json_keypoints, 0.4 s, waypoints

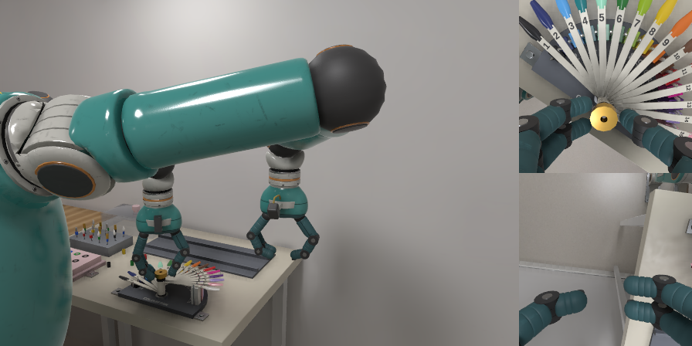R 325 -438 127, -2 -1 -100, -1 100 -1, 30, tips 0 -24 130, 12 23 131, -12 23 130. L 309 -183 71, 1 1 -100, 43 -90 0, 25, tips 0 22 145, 12 -21 146, -12 -21 147. Base. Camera -401 -586 474, 94 25 -23, 26 -96 1
{"right": {"points": [328.0, -437.0, 246.6, 325.3, -463.1, 126.8, 325.0, -412.9, 126.4], "thumb": [0.0, -24.1, 129.6], "index": [11.5, 23.0, 130.8], "middle": [-11.5, 23.3, 130.5]}, "left": {"points": [308.4, -184.0, 191.3, 319.2, -203.8, 71.3, 299.7, -162.8, 71.3], "thumb": [0.0, 22.0, 145.2], "index": [11.5, -20.6, 146.4], "middle": [-11.5, -20.6, 146.6]}, "base": [0.0, 0.0, 0.000]}

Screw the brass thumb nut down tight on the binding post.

{"right": {"points": [328.0, -436.9, 246.5, 325.3, -463.0, 126.8, 325.1, -412.9, 126.4], "index": [11.5, 23.3, 130.9], "middle": [-11.5, 24.3, 130.6]}, "left": {"points": [309.8, -182.8, 191.2, 332.7, -187.2, 71.3, 288.3, -176.7, 71.1], "thumb": [0.0, 22.1, 145.2], "index": [11.5, -20.3, 146.3], "middle": [-11.5, -20.0, 146.6]}}
